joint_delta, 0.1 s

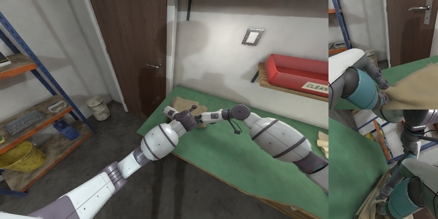R joints 50 53 -42 102 98 -49 -87, 678 -193 866, 46 24 -85, -14 97 19, 0, tips 21 48 154, 30 69 156, 5 69 156. L joints 46 9 -48 104 -29 -104 106, 713 7 868, 48 -7 -87, -44 -88 -17, 0, tips 19 -48 152, 32 -65 155, 4 -64 155. Torso joints 499. Base. Head 6 46. Camera 183 8 1469, 70 7 -72, 10 -100 0

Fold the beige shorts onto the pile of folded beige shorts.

R500501500500497500503500t500504498i500494498m500495498 L500501500499499499500500t506468486i497522489m503513493 B500500500
